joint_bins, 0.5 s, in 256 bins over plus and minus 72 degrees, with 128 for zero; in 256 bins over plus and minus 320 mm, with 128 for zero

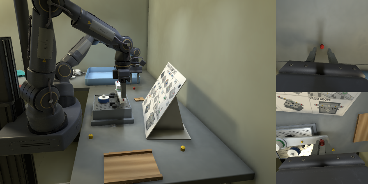R joints -44 18 -27 108 -13 62 24, 390 -130 165, 0 0 -100, 1 -100 0, 17. L joints 32 42 10 63 -27 69 -108, 533 483 62, 0 -1 -100, -100 3 0, 38. Torso joints 496. Base. Camera 309 -995 451, 16 94 -30, 99 -17 1

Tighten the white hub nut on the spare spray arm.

128 128 128 128 128 128 128 0 129 129 127 126 128 128 129 88 128 128 128 128
